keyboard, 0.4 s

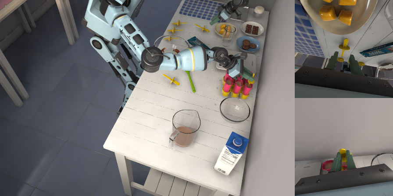R 494 912 824, 83 51 -22, -25 -1 -97, 15. L 404 973 1355, -56 80 22, -37 -1 -93, 35. Base. Camera 1057, -1 79 61, 100 1 0

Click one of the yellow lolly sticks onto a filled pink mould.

R> f30 k1 x15
